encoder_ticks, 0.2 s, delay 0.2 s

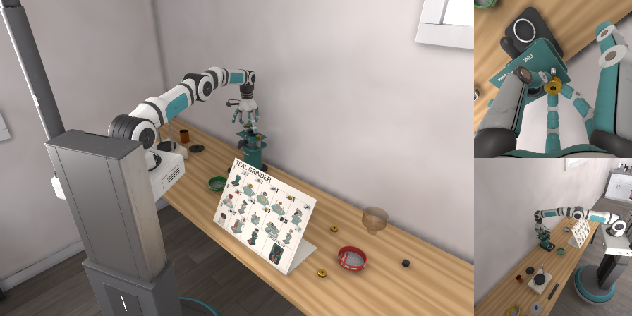R joints 7 76 30 0 74 23, 809 -93 250, 0 0 -100, 87 -50 0, 21, tips 0 -18 146, 89 -29 145, 11 15 146, -11 15 146, -99 -32 140. Torso joints 863. Base. Camera -662 -685 983, 78 35 -51, 39 -92 -4
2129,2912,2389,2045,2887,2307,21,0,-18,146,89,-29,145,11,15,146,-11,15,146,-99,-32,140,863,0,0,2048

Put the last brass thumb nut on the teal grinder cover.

2122,2899,2422,2047,2869,2313,7,0,-6,139,89,-29,145,4,4,139,-4,6,140,-100,-33,140,863,0,0,2048
